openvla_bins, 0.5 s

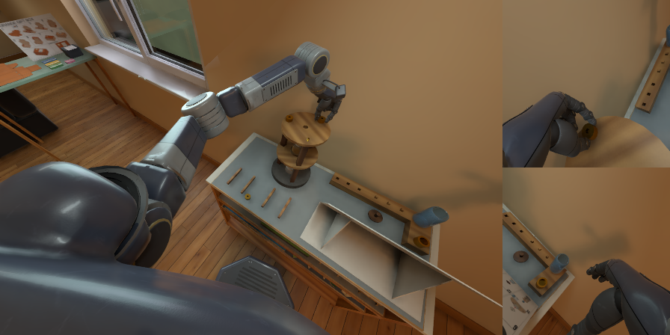R 666 214 364, 0 57 82, 39 -75 53, 96, tips 15 -12 123, 21 106 124, 4 106 125, -13 107 122, -28 104 102. L 261 -181 613, 0 57 82, -91 34 -24, 3, tips 2 -33 124, 27 -59 126, 6 -45 69, -10 -42 62, -22 -41 56. Base. Head 23 55. Camera 723, 0 -57 -82

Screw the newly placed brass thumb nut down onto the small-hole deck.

128 128 128 128 128 128 255 128 128 128 128 128 128 128 128 128 128 128 128 128 128 128 128 128 128 128 128 128 38 130 140 129 126 117 129 128 128 128 128 128 128 128 128 128 128 128 128 128 128
